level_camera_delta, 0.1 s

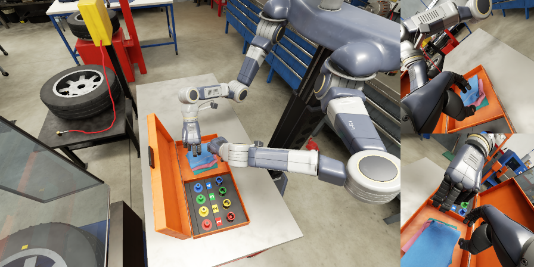R -25 669 464, 0 100 -2, 10 -2 -99, 36, tips 15 21 124, 24 72 125, 6 72 125, -10 40 66, -22 39 60. L 79 668 430, -4 100 9, 36 9 -93, 37, tips 14 -21 124, 24 -73 125, 6 -73 125, -10 -40 66, -21 -39 60. Base. Camera 817, -1 77 63, 100 1 0

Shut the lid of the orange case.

R498483509493505499499t500500500i500500500m500500500r500500500l500499499 L508484493498496498501t500500500i500500500m500500500r500500499l500500500 B500500500
